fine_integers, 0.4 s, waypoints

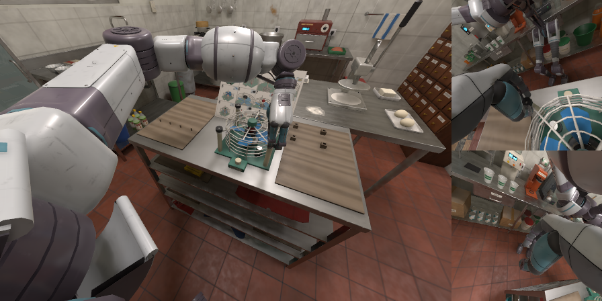R 620 -439 284, 0 0 -100, -100 9 0, 36, tips 21 30 153, 30 86 155, 6 86 155. L 617 228 146, 1 -1 -100, 75 66 0, 20, tips 21 -38 153, 30 -79 154, 5 -77 154. Base. Head 45 45. Camera 215 57 495, 50 50 -70, 71 -71 0
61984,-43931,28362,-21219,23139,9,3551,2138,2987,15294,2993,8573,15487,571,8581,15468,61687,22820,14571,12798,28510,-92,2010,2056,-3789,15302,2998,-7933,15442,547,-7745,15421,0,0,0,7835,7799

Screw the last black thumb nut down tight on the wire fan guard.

61973,-43917,28442,-21208,23133,18,3558,2073,3015,15298,2997,8576,15499,562,8556,15465,61804,22751,14574,20620,23627,-28,2223,2163,-3742,15309,3005,-8044,15445,542,-7846,15423,3,10,4,7814,7799
